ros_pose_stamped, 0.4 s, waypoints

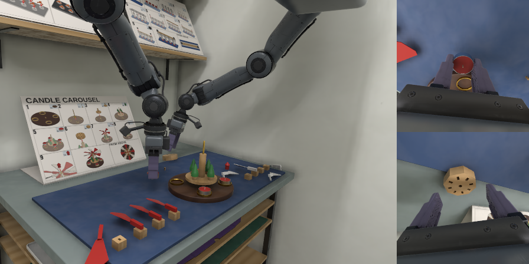R 568 -143 915, 15 23 -96, -53 84 12, 82. L 368 131 918, 0 -1 -100, 73 -68 0, 35. Base. Camera -207 644 1203, 61 -77 -19, -77 -63 7
right_pose: {position: {x: 0.5676, y: -0.1432, z: 0.9145}, orientation: {x: -0.269, y: 0.954, z: 0.090, w: 0.103}}
right_gripper: {position: 0.0817}
left_pose: {position: {x: 0.3677, y: 0.1307, z: 0.9176}, orientation: {x: 0.918, y: 0.397, z: -0.001, w: 0.003}}
left_gripper: {position: 0.0352}
base: {forward: 0.0000, left: 0.0000, turn_left: 0.000}

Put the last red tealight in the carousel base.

right_pose: {position: {x: 0.5676, y: -0.1431, z: 0.9146}, orientation: {x: -0.269, y: 0.954, z: 0.090, w: 0.103}}
left_pose: {position: {x: 0.3319, y: 0.0634, z: 0.9087}, orientation: {x: 0.920, y: 0.391, z: -0.001, w: 0.002}}
left_gripper: {position: 0.0002}
